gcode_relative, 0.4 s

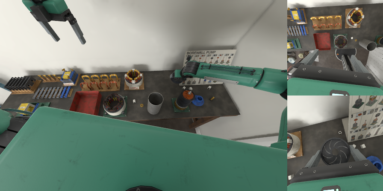R 650 -157 193, 51 9 -86, 18 -98 0, 95. L 460 385 525, 0 0 -100, 0 -100 0, 110. Base. Camera 121 13 749, 49 9 -86, 18 -98 0

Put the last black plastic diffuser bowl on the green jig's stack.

T1 G91 G1 X-65.0 Y-35.7 Z56.1 A0.2 B0.2 C-2.6 S86.0
T2 G91 G1 X0.0 Y-0.3 Z0.1
